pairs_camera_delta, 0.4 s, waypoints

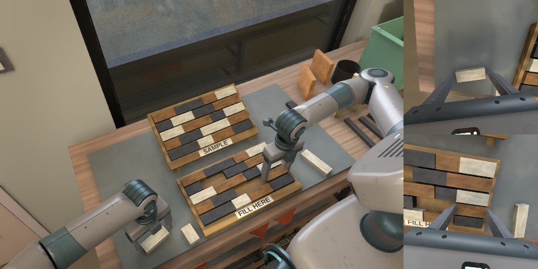R 266 135 1066, 2 64 77, 89 -36 28, 88. L -148 322 930, 2 64 77, 73 -53 43, 103. Base. Camera 957, -2 -64 -77

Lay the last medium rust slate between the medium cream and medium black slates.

R: position x=+0 y=+0 z=+1 grip=+13 | L: position x=+0 y=+1 z=+1 grip=-40 | base forward=+0 left=+0 turn_left=+0.0
